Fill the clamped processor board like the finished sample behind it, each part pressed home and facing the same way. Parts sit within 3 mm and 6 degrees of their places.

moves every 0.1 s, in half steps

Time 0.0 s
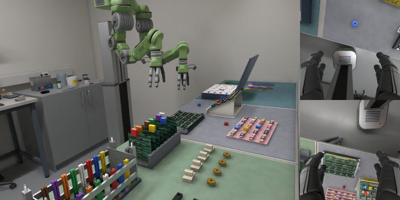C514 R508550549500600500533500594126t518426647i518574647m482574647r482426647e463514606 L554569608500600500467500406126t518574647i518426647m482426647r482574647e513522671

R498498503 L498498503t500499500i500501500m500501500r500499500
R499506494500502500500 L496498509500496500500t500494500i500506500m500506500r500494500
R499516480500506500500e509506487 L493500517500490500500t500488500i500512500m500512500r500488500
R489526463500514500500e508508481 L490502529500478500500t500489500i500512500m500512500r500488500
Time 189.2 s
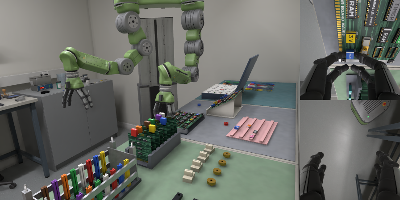C514 R401568515500600500592500462126t518426647i518574647m482574647r482426647e460525560 L512592504489598483583500445020t519517646i518482646m482489644r482510644e560546578

L501496501m500494501r500506501
L501488501i500500501m500493502r500507502
L501480501t500498501m500498503r500503503
L501476501t500496500i500504500r500500502
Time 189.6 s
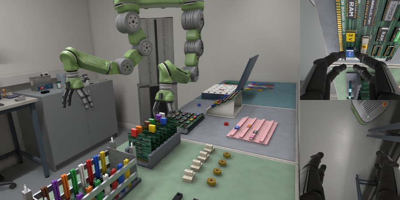C514 R401568515500600500592500462126t518426647i518574647m482574647r482426647e460525560 L512589504489598483583500445021t519518647i518481646m482484646r482516646e560545578

L500478503t500495500i500505500m500503501r500498501
L501486501t500495500m500505500r500496500
L500494500t500495500i500504500m500506500r500495500
L500500500t500495500i500505500m500505500
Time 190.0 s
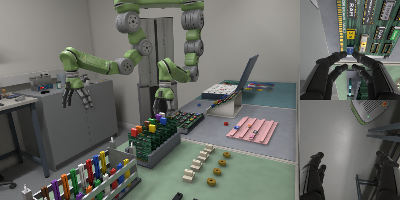C514 R401568515500600500592500462126t518426647i518574647m482574647r482426647e460525560 L512587503489598483583500445010t519512647i518486646m482489647r482512646e559545577

Lt500495500m500506500r500495500
L501506501t500495500i500505500m500506500r500495500
L501510501t500495500i500505500r500495500
L503512503t500496500i500505500r500495500
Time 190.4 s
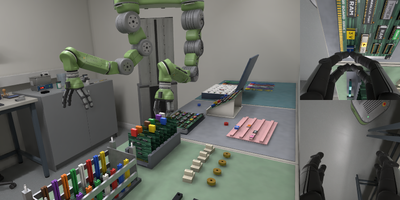C514 R401568515500600500592500462126t518426647i518574647m482574647r482426647e460525560 L512588503488598483583500445000t519505646i518491646m482494647r482508647e559545577

L503514506i500505500
L503522506t500499499i500502499m500505498r500496498
L504528507t500495498i500507497m500510495r500491496
L504534507t500494498i500508497m500512495r500490496
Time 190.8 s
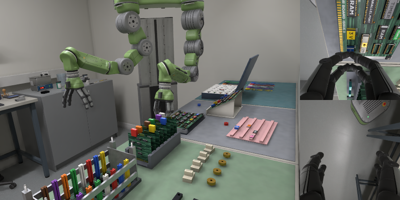C514 R401568516500600500592500462126t518426647i518574647m482574647r482426647e460525560 L512589503489598482583500445000t518505646i518492646m482494647r482506647e559545577

L506538508500500500500m500511495r500490496
hold
hold
hold
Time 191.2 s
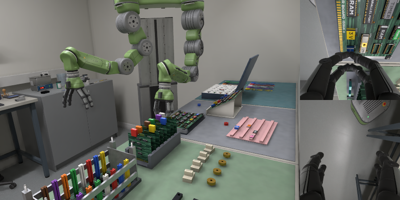C514 R401568516500600500592500462126t518426647i518574647m482574647r482426647e460525560 L512589503489598482583499445000t518504645i518492645m482495647r482506647e559545577

L506524508
L510508507t500495499i500508498m500509496r500492496
L525486503501498501500t501500499i500503499m500504497r500496497
L551466497501494501500t501508500i500495500m500494499r500505499
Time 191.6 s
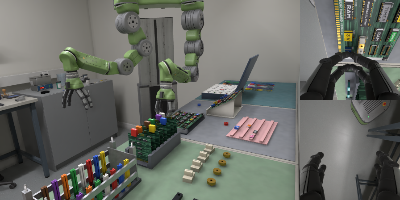C514 R400568515500600501592500462126t518426647i518574647m482574647r482426647e460525560 L515587503489598483584500445000t518505646i518492646m482494647r482507647e560545577

L578464487503480503500t500513500i500490500m500488499r500511499
L600478481506464503500t500512501m500488500r500511500
L610492477510442504500
L616500474516424504500
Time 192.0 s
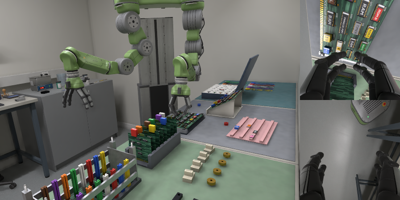C514 R401568515500600500592500462126t518426647i518574647m482574647r482426647e460525560 L536583499491599486597505475019t519518647i518483646m482482646r482517646e563545578

L617504476517408503500
L620502479518400501500
L620502481517396500500
L619500486516394496500
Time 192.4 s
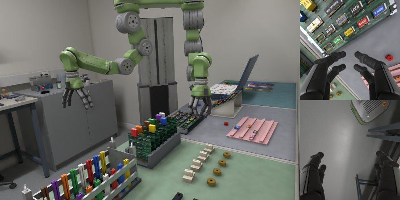C514 R401568515500600500592500462126t518426647i518574647m482574647r482426647e460525560 L560584495496600494589506545020t519518647i518482646m482482647r482518646e566544573

L619500489514394494500
L617500490513396493500
L615500493510396490500
L610498494508396486500
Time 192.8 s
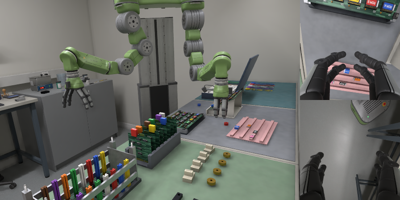C514 R401568515500600500592500462126t518426647i518574647m482574647r482426647e460525560 L585584493502600503534497594020t519518647i518482646m482482647r482518646e571542565

L606496496507396484500
L603496496504396484500
L600498496503398483500
L596502494503402480500
